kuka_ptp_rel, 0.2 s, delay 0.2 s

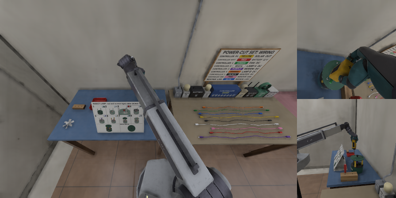R joints -45 105 191 -32 -86 60, 618 445 388, 1 2 -100, 95 -30 0, 35, tips 15 19 122, 24 70 123, 5 70 122, -8 28 65, -17 31 57. Torso joints 717. Base. Camera 27 192 893, 62 17 -77, 27 -96 0

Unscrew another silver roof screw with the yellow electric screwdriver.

PTP_REL {A1 0.06, A2 0.01, A3 0.1, A4 0.02, A5 0.02, A6 -0.06}
GRIP(20.7)
